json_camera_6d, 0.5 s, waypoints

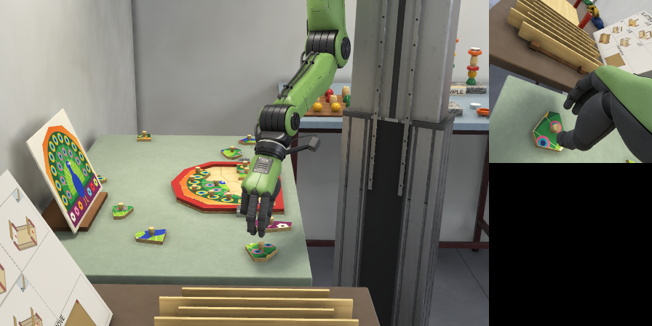R 34 126 1312, -8 96 28, -34 24 -91, 35, tips 15 22 125, 24 72 125, 6 72 125, -10 40 66. Base. Camera 1404, 1 -94 -34
{"arm": {"position": [0.034, 0.126, 1.312], "rotation": [0.937, 0.171, -0.304, -0.338, 0.236, -0.911], "gripper": 0.035, "thumb": [0.015, 0.022, 0.125], "index": [0.024, 0.072, 0.125], "middle": [0.006, 0.072, 0.125], "ring": [-0.010, 0.040, 0.066]}, "base": [0.000, 0.000, 0.000]}

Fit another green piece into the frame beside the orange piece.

{"arm": {"position": [0.032, 0.150, 1.320], "rotation": [0.944, 0.164, -0.287, -0.325, 0.297, -0.898], "gripper": 0.019, "thumb": [0.015, 0.032, 0.125], "index": [0.024, 0.064, 0.125], "middle": [0.006, 0.064, 0.125], "ring": [-0.010, 0.040, 0.065]}, "base": [0.000, 0.000, 0.000]}
